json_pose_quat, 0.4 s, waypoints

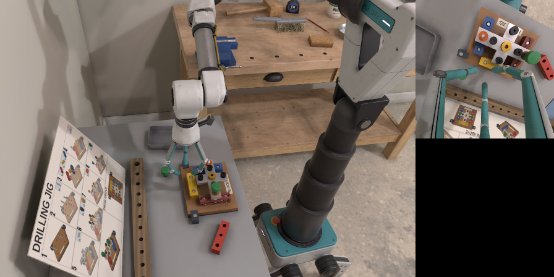R 509 -35 98, 0 0 -100, 20 98 0, 39, tips 0 -26 199, 23 13 199, -23 13 199. Camera 660 639 944, -21 -67 -72, -97 25 5
{"arm": {"position": [0.509, -0.035, 0.098], "rotation": [0.001, 0.102, 0.995, 0.001], "gripper": 0.039, "thumb": [0.000, -0.026, 0.199], "index": [0.023, 0.013, 0.199], "middle": [-0.023, 0.013, 0.199]}}

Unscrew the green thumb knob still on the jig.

{"arm": {"position": [0.478, 0.005, 0.118], "rotation": [-0.001, 0.574, 0.819, 0.001], "thumb": [0.000, -0.025, 0.199], "middle": [-0.022, 0.012, 0.200]}}
